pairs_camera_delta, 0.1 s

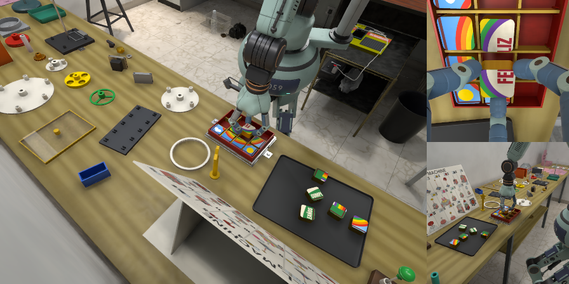R 103 -44 748, -4 63 78, 94 -25 25, 35, tips 0 -26 146, 22 12 146, -22 13 146. Base. Camera 609, 4 -63 -78

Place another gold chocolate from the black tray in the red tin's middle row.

position x=+0 y=+4 z=+5 grip=-14 thumb thumb_x=+0 thumb_y=+5 thumb_z=-1 index index_x=-6 index_y=-3 index_z=-2 middle middle_x=+8 middle_y=-4 middle_z=-3 | base forward=+0 left=+0 turn_left=+0.0
